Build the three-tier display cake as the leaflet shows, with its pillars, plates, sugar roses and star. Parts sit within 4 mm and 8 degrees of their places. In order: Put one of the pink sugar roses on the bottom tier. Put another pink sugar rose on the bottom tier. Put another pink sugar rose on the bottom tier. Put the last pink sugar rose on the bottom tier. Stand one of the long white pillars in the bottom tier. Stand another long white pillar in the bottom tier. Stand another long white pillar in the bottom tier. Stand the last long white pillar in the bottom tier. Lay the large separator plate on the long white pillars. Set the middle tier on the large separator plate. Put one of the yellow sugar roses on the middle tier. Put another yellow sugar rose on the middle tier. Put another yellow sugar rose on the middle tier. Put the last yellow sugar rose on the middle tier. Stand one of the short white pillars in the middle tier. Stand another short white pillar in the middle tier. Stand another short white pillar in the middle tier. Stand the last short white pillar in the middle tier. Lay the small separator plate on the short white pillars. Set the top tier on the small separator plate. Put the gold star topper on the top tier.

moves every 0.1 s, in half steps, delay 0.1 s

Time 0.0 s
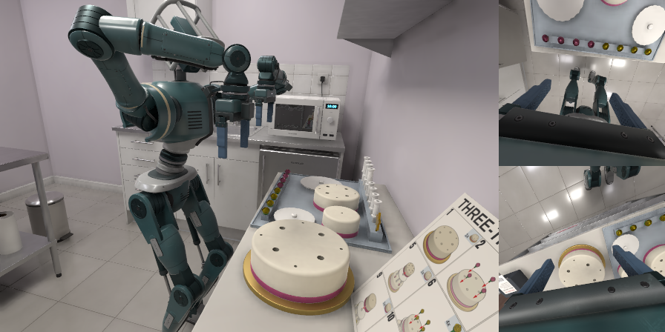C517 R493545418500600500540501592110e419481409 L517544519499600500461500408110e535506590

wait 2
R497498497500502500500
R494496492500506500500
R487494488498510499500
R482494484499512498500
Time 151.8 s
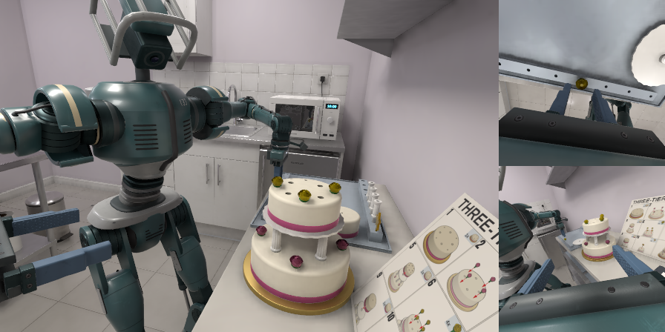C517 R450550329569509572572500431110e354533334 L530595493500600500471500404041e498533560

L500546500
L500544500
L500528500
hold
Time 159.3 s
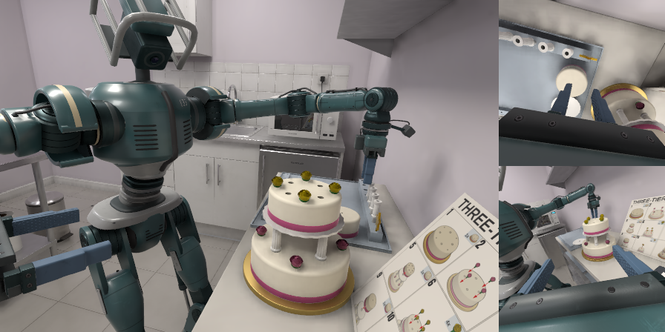C517 R450550329569509572572500431110e354533334 L587569430499600500472500404038e545521491

L569542535
L542544521501502498500
L518536510
L508518502
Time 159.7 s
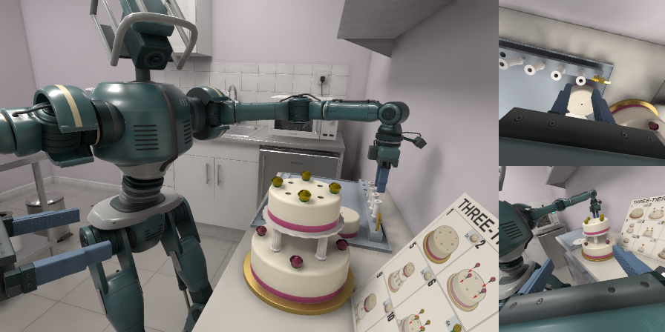C517 R450550329569509572572500431110e354533334 L599578436500600500471500404038e545525489

L502504501
hold
hold
L500522500e499500502
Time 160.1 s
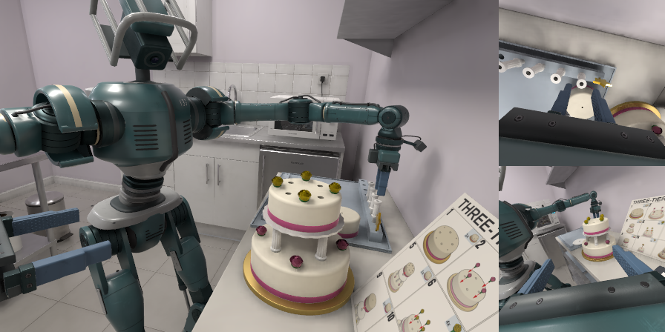C517 R450550329569509572572500431110e354533334 L599579436500600500471500404038e545526489

L500544500
L502550501
L500542500
L500534500
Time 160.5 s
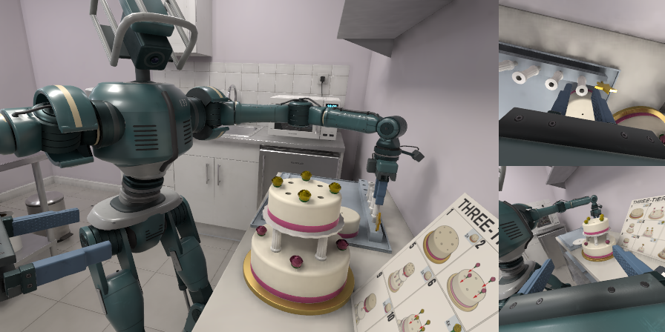C517 R450550329569509572572500431110e354533334 L599587437500600500471500404038e545528489

L500530500
L500518500
L501508498
hold
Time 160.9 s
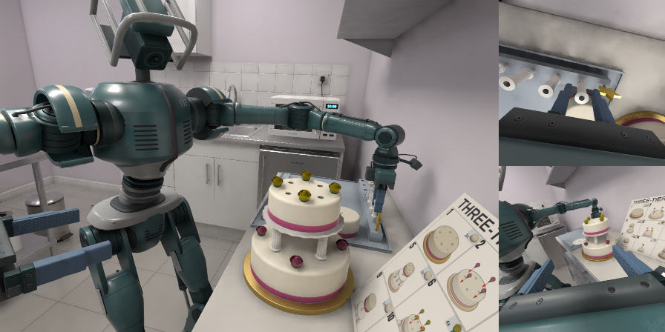C517 R450550329569509572572500431110e354533334 L599592436500600500471500404038e545531489

L500500500500500500477
hold
hold
hold
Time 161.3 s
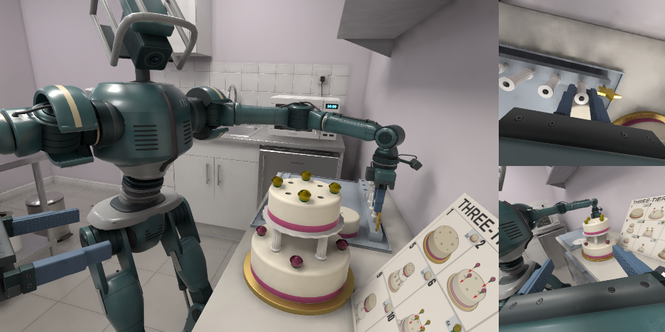C517 R450550329569509572572500431110e354533334 L599592436500600500471500404023e545531488

hold
hold
L500500500500500500494
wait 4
L500472500
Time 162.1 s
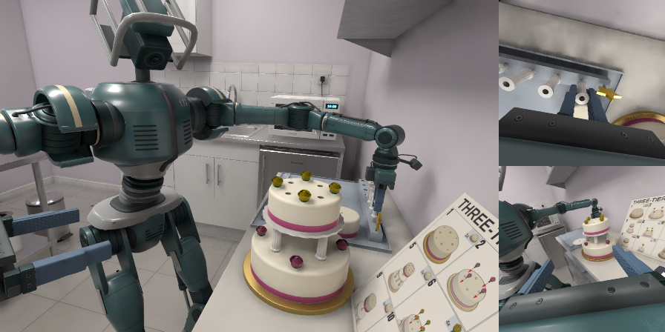C517 R450550329569509572572500431110e354533334 L599592436500600500471500404021e545531489

L500442500
L500420500
L498416501
L498412499
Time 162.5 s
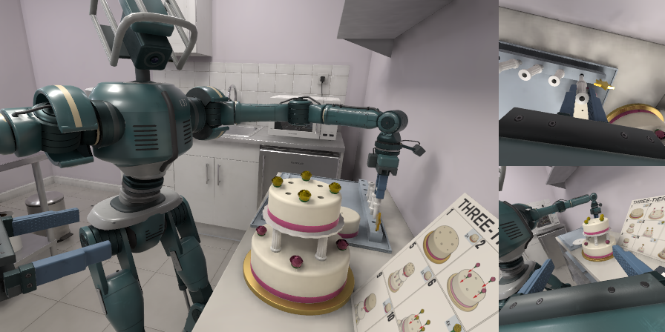C517 R450550329569509572572500431110e354533334 L599580436500600500471500404021e545527489

L497412497e495456490
L481420488
L464428475
L444438458500498500500
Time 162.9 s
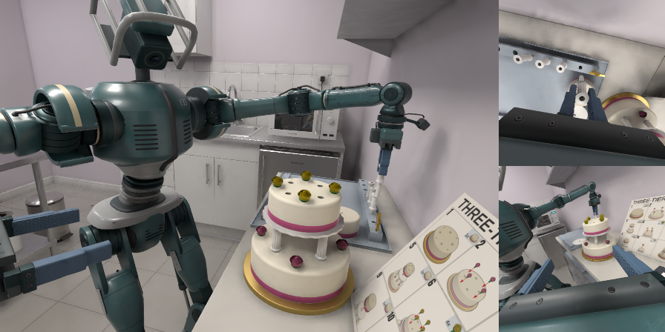C517 R450550329569509572572500431110e354533334 L597562435500600500471500404021e545519488

L430446448
L424452446
L422452446499498502500
L423454444e492472477
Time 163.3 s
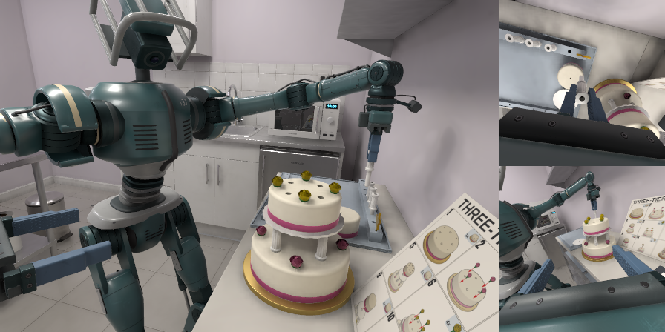C517 R450550329569509572572500431110e354533334 L582551424501600500473500404021e544514487

L423454444500498500500e492470471
L421454443e489470466
L421454443500498500500e484462462
L423458444499496502500e480458461
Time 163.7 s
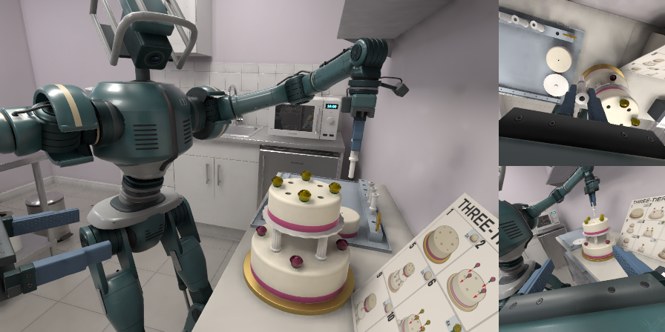C517 R450550329569509572572500431110e354533334 L566541412501600500474500403021e542508481

L419462443e482466457
L420470441500498500500e481474453
L416476438500498500500e478478448
L416484438e476482447
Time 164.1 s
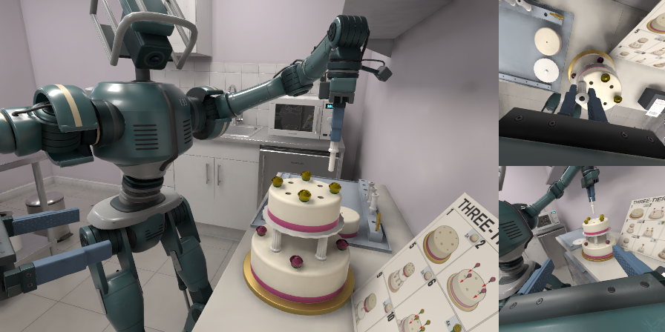C517 R450550329569509572572500431110e354533334 L549533400501600500476500403021e538501472

L414490439500498500500e475484445
L416494439e471486443
L420498441499496502500
L440514455
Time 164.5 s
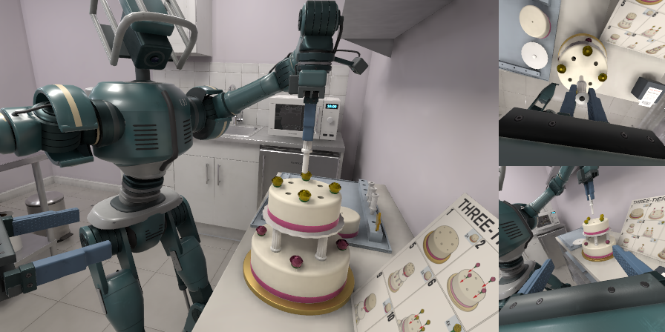C517 R450550329569509572572500431110e354533334 L530531387501600501478501403021e532497460

L466528475
L488524490
L497510497
hold
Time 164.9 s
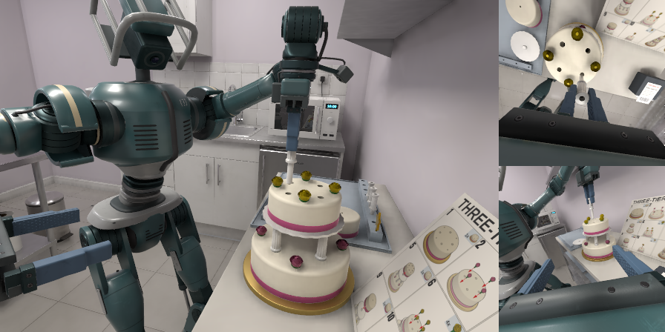C517 R450550329569509572572500431110e354533334 L524535382500600500479500402021e530499454

hold
L502510501
L502518499
L501522498
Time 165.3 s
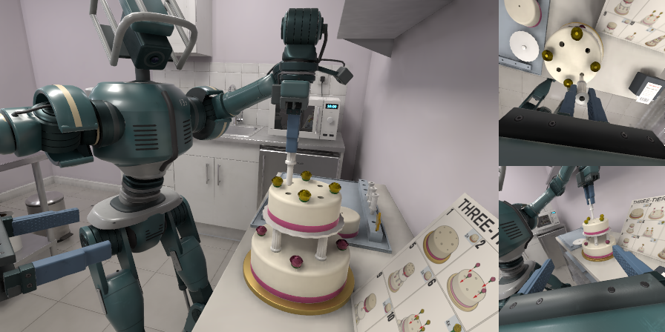C517 R450550329569509572572500431110e354533334 L524537382500600500479500402021e530499454

L499522498
L500520500
L502522501
L502532501
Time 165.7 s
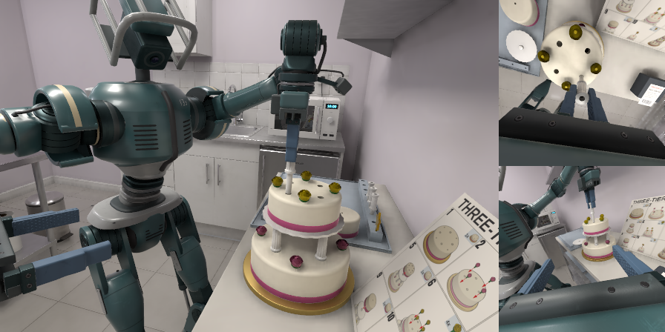C517 R450550329569509572572500431110e354533334 L524541381500600500479500402021e531501454

L500546500
L500550500e509516505
L500546500
L500528500
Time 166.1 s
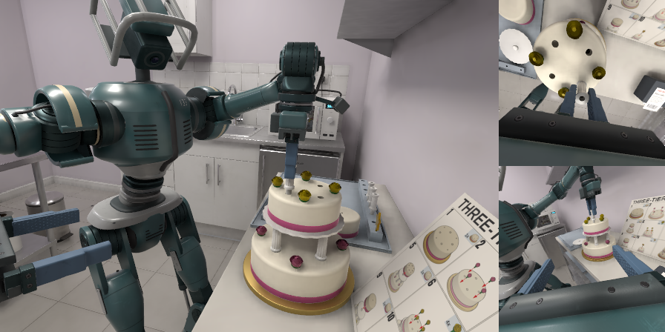C517 R450550329569509572572500431110e354533334 L524550381500600500479500402021e533505455

hold
hold
hold
L500502500500500500517
hold
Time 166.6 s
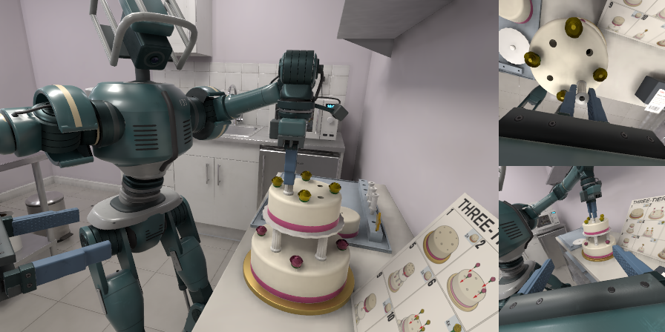C517 R450550329569509572572500431110e354533334 L524552381500600500479500402021e534506455

hold
hold
L501492498
L500476500
